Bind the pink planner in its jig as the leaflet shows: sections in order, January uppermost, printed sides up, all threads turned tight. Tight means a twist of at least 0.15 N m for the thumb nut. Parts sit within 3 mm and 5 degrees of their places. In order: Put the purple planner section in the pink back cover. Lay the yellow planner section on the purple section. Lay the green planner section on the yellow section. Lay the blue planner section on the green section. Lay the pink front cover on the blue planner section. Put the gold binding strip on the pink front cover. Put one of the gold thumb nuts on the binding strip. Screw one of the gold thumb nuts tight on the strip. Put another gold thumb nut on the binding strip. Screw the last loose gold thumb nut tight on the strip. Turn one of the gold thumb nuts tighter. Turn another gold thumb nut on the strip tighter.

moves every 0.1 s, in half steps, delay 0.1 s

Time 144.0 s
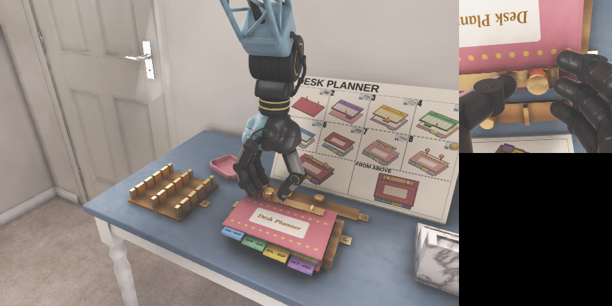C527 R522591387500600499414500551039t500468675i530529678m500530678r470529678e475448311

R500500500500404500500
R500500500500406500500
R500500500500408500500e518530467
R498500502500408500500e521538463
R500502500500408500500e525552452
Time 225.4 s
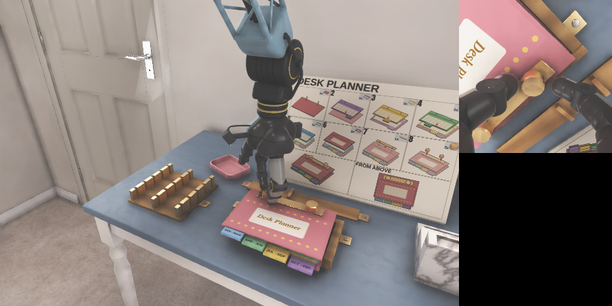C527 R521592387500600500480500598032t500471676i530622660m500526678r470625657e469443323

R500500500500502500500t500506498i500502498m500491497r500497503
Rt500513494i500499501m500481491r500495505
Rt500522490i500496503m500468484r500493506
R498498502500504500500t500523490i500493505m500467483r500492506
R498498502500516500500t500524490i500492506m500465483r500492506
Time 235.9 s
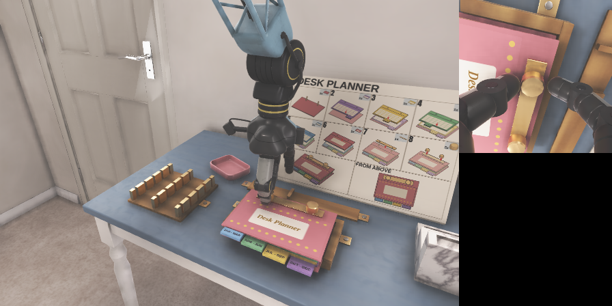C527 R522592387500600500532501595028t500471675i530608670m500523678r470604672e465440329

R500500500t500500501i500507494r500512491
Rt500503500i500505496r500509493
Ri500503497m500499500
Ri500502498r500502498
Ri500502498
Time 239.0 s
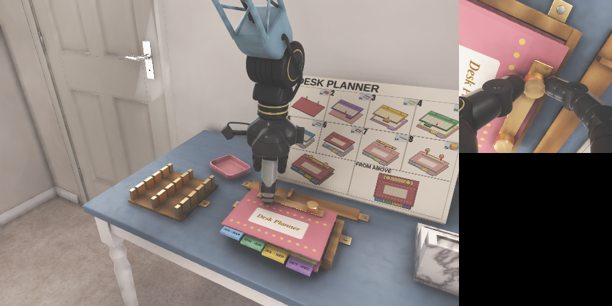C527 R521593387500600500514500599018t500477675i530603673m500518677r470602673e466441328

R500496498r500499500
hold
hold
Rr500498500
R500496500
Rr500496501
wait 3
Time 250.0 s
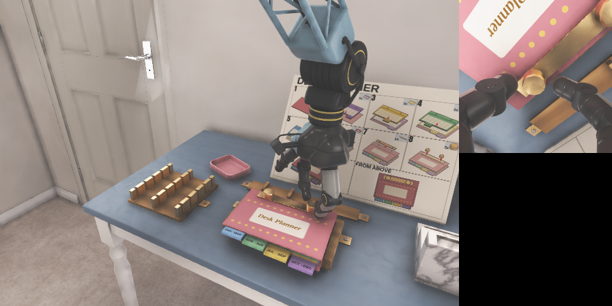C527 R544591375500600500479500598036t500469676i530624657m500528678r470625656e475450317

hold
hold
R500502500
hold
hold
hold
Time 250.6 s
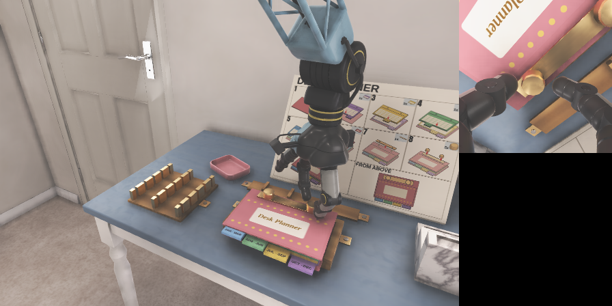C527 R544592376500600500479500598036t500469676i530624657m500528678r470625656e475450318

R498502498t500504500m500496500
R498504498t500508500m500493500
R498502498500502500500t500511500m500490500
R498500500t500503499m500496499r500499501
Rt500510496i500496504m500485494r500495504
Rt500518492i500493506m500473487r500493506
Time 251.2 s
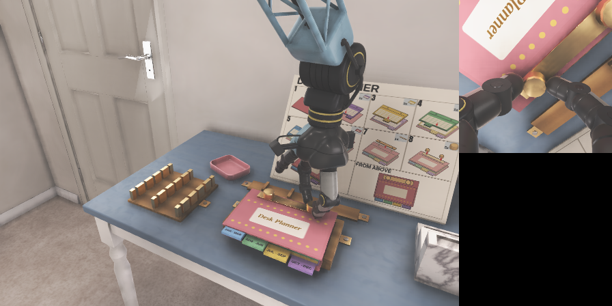C527 R543592375500600500480500598023t500475677i530624657m500522679r470625657e475450318

R500500500500502500500t500525489m500465482r500493506
R500500500500504500500i500492506r500492506
R500498500500514500500t500525489i500492506m500464482r500492506
R500498502500528500500i500492506r500492506
R500498502500544500500t500524490i500492505r500492505
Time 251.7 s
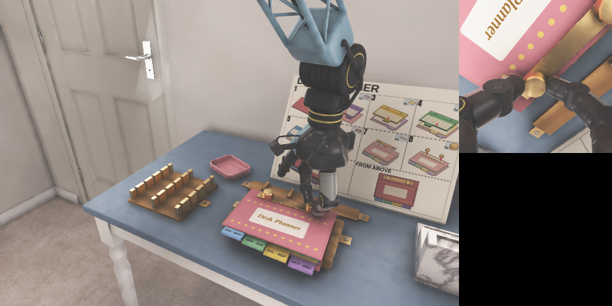C527 R543592375500600500485500599019t500477675i530615665m500520677r470615665e474450318

R500498502500558500500i500492505r500492505
R500498502500564500500i500492505r500492505
R500498502500566500500i500492505r500492505
R500500502500566500500i500493504r500492504e490496523
R502498500500566500500
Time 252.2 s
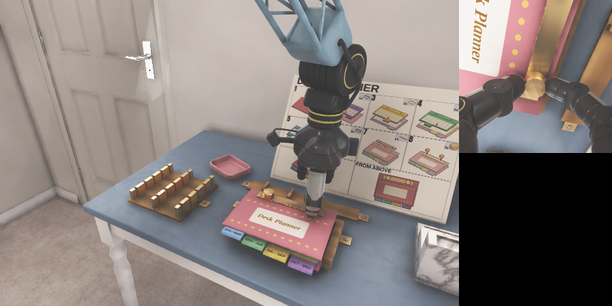C527 R543593375500600500528500596019t500477675i530604672m500519677r470605672e472449324

R504498499500566500500
R504498499500566500500i500498501m500466483r500496501
R502498500500566500500
R502498498500562500500
R505498497498540500500
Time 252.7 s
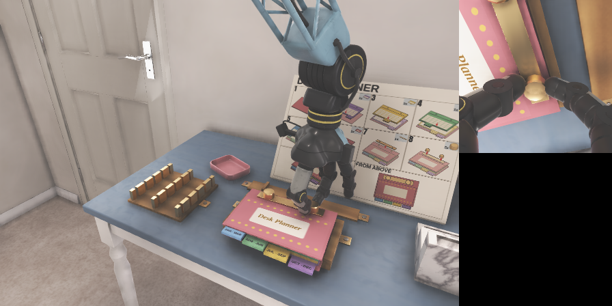C527 R543593376500600500576500565018t500478675i530599675m500519677r470596676e469448330

R505498493
R505498493500504498500
hold
hold
R505498493500500500500t500517493i500499500m500474488
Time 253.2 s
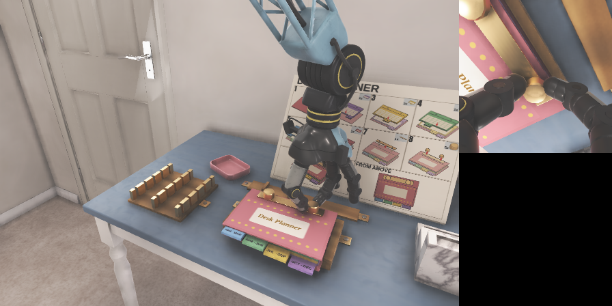C527 R543593376500600500589500545016t500478675i530598675m500518677r470594676e468448333

Rt500506498m500491497
R505498493500500498500t500499500i500501500m500500501
R504498491500498498500i500501500m500501500
R503498492500490500500
R503500494500480500500t500500499m500500499
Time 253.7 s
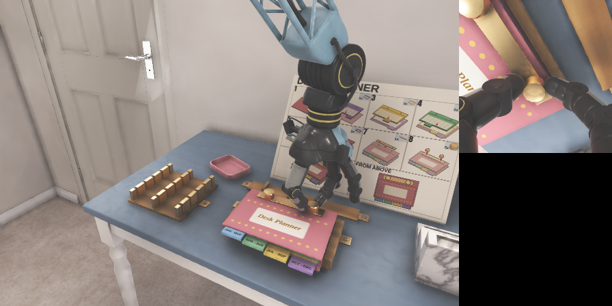C527 R543593376500600500589500546020t500476676i530598675m500519678r470594676e468447333

R503500496500450500500t500498499i500503498m500502499r500504498
R500500498500420500500t500495500i500511494m500506500r500512494
R500500498500404500500t500494500i500518488m500508500r500516491
R498500500500402500500t500494500i500519487m500505500r500521488
R498500500500402500500t500498500i500515489m500502500
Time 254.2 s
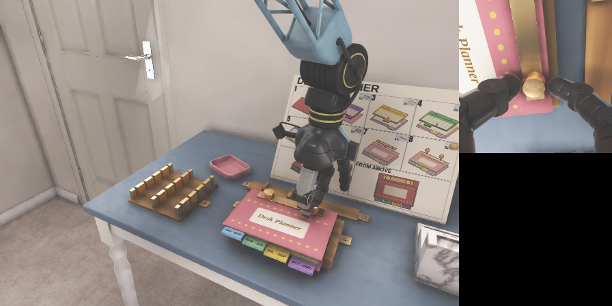C527 R544592375500600500562500578028t500472675i530604672m500524677r470601673e471448327

R498500500500410500500i500510492r500511493
R500500498500442500500i500506495r500508494
hold
Rt500501501i500502498
R500500500500500500500r500503497
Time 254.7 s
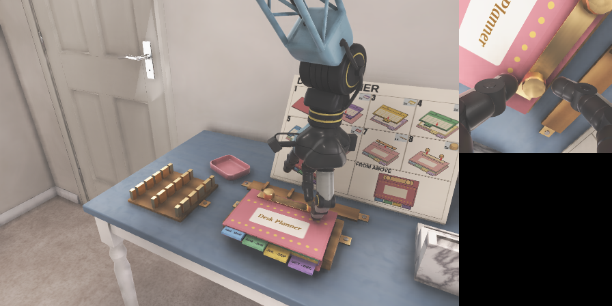C527 R544592375500600500497500600035t500469675i530624658m500528678r470622659e474450320

hold
hold
Rt500502500r500502498
R498498500t500506500m500496501
Rt500509500m500492501
R500498500500502500500t500506500m500489501r500503497
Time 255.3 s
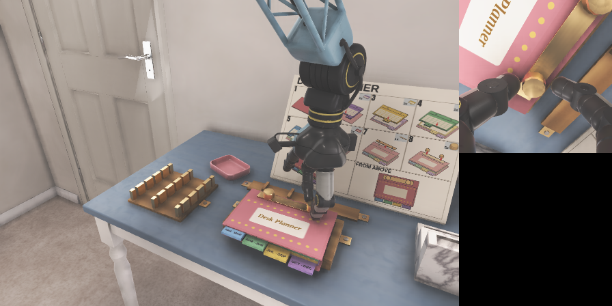C527 R543592375500600500497500600030t500473676i530624657m500526678r470621660e474450320

Rt500501500m500495500
Rt500502499m500498499
Rt500511496i500497502m500487494r500502498
Rt500520493i500493506m500475489r500498501
Rt500527488i500493506m500464481r500495504
R500498502500502498500t500527488i500492506m500463481r500493505
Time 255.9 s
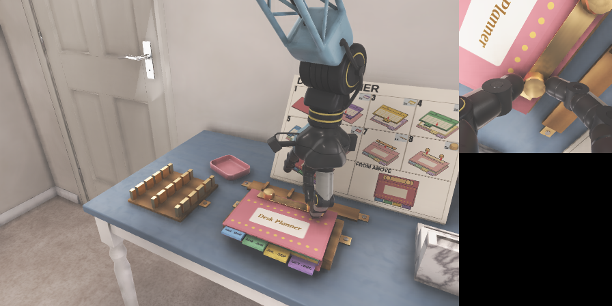C527 R544592375499600500498500600020t500476676i530622659m500520678r470619662e474450320

R500496502500510498500i500492506r500495504e501498496
R500496502502518500500i500492506r500497502
R502496502502516500500i500492505r500499500
Rt500525489i500492505
Ri500492505r500501499
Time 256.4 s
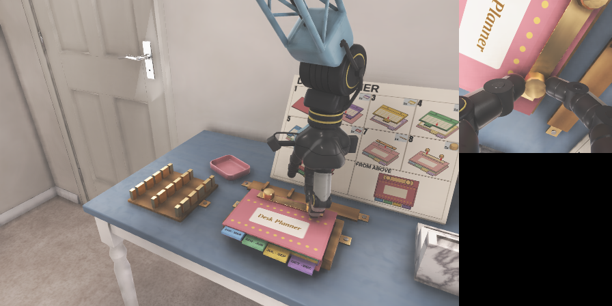C527 R543593375500600500506500600018t500478676i530610668m500519678r470607671e474450320

Ri500492505
Ri500492504
hold
hold
Ri500496502
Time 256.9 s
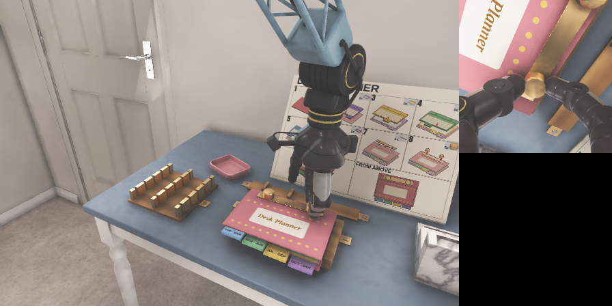C527 R543593375500600500507500600018t500478676i530597675m500519678r470603673e474450320

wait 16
Rt500524490m500465483
Rt500512496m500482493r500502499
Rt500499500m500499500r500501500
Rm500501500
hold
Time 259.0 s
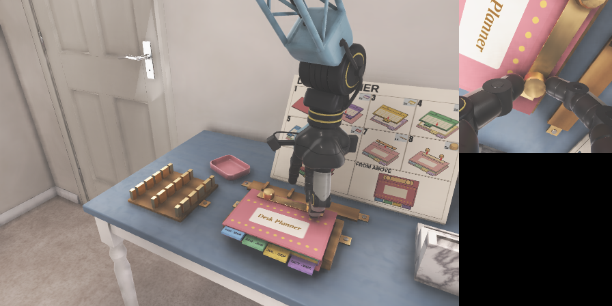C527 R544592375500600500507500600021t500475676i530594677m500520678r470604673e474450320

Rt500501499m500501499r500499500
Rt500500499i500504498m500502499r500502499
Rt500496499i500507497m500506500r500504498
Rt500491499i500517491m500509500r500513491
Rt500487500i500519489m500511501r500514490
Rt500487500i500520486m500512500r500510492
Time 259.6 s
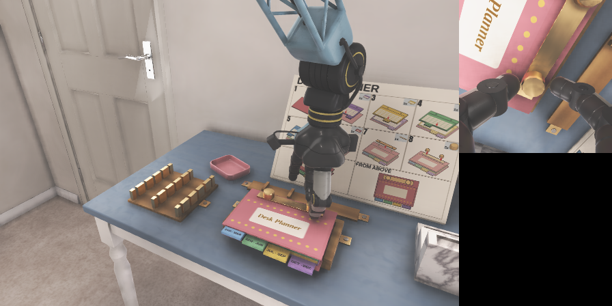C527 R544592376500600500507500600034t500470675i530605672m500527678r470609670e474450320

Rt500488500i500512491m500512500
Rt500489500i500509492m500512500r500505496
Rt500489500i500506495m500512500
Rt500488500m500512500r500507494
Rt500487500m500512500r500505496
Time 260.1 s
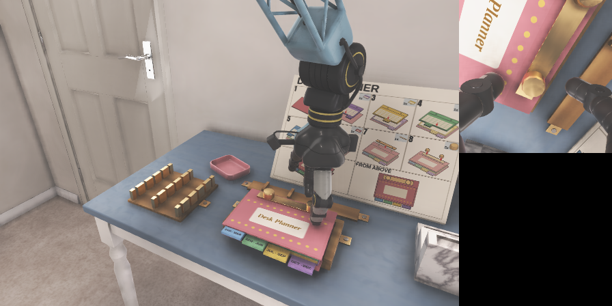C527 R544592376500600500507500600065t500455676i530622659m500543678r470615665e474450320

Rt500487500m500512500r500505496
Rt500489500m500511500
Rr500505496
Rr500505496
hold
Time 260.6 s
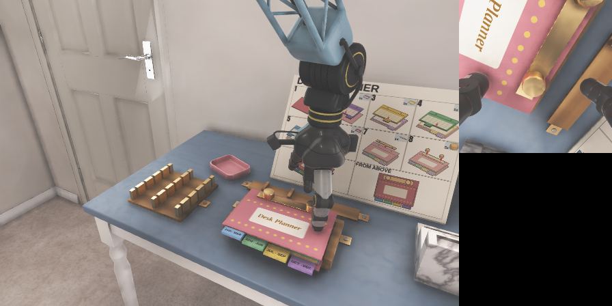C527 R544592375500600500507500600098t500438676i530625657m500560678r470621660e474450320

hold
hold
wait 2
R500494500
R500486500
R498472500
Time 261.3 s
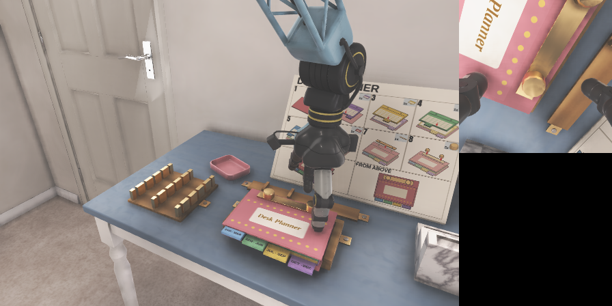C527 R544592375500600500507500600099t500437676i530625657m500560678r470625657e474449320

R498458500
R494448499500504500500
R488444500500508502500
R470444499500520502500
R451442499500536500500
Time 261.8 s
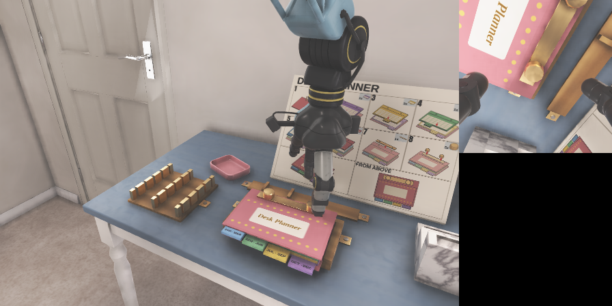C527 R542581375500600500510500599099t500437676i530625657m500560678r470625657e470442318

R433442500498548500500
R427440501498552502500
R427444499500552502500
R429444497500552502500
R438452497500544502500
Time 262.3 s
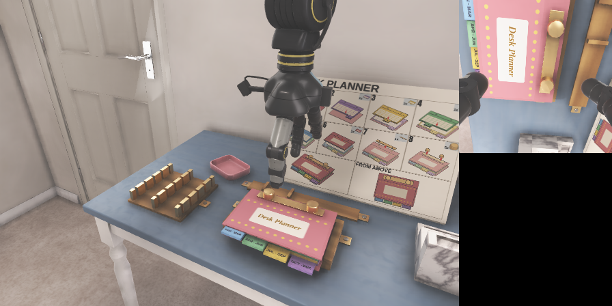C527 R527567375501600500548500588099t500437676i530625657m500560678r470625657e456423321

R455466500500532502500
R476482500500518502500
hold
R498498500
hold
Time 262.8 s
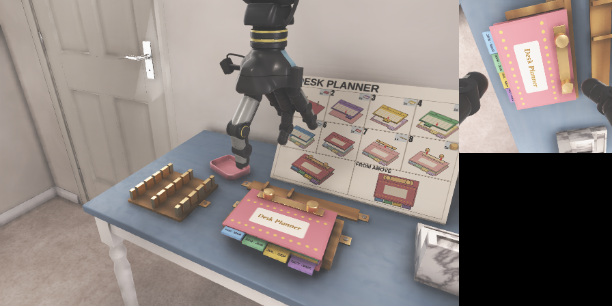C527 R517559375500600500569500573099t500437676i530625657m500560678r470625657e447414322

hold
hold
hold
hold
hold
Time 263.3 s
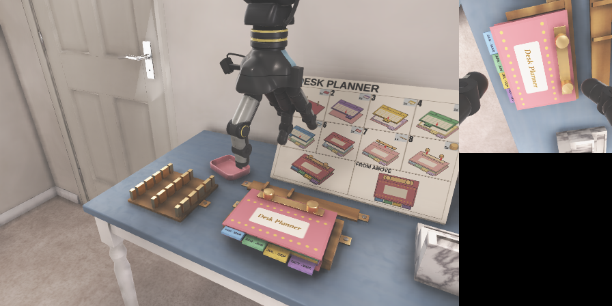C527 R517559375500600500568500573099t500437676i530625657m500560678r470625657e447414322

hold
hold
hold
hold
hold
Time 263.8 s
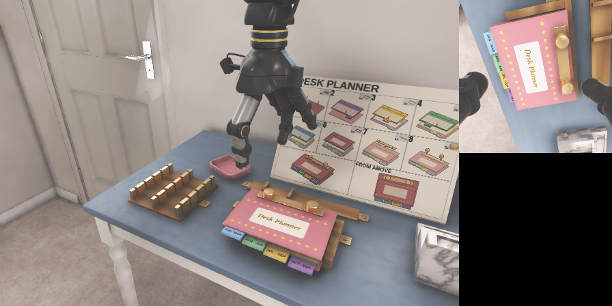C527 R517559375500600500568500573099t500437676i530625657m500560678r470625657e447414322

done
